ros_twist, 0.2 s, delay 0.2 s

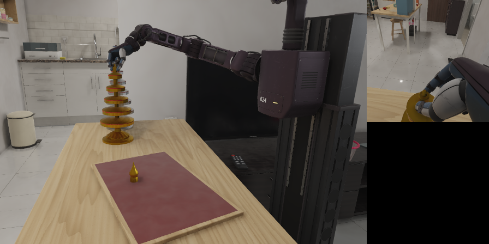R 586 -335 286, 23 53 -82, 92 -39 0, 4, tips 13 28 104, 13 52 105, 6 38 53, -9 36 47, -18 35 43. Base. Camera 764 722 372, -39 -88 -27, -92 40 2

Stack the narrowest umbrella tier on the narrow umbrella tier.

twist: {linear: {x: 0.000, y: 0.000, z: 0.000}, angular: {x: 0.00, y: 0.00, z: 0.00}}
gripper: {position: 0.000}
thumb: {thumb_x: -0.005, thumb_y: -0.041, thumb_z: 0.013}
index: {index_x: -0.005, index_y: 0.041, index_z: 0.014}
middle: {middle_x: 0.000, middle_y: 0.000, middle_z: 0.000}
ring: {ring_x: 0.000, ring_y: 0.000, ring_z: 0.000}
little: {little_x: 0.000, little_y: 0.000, little_z: 0.000}
cmd_vel: {linear: {x: 0.000, y: 0.000}, angular: {z: 0.00}}
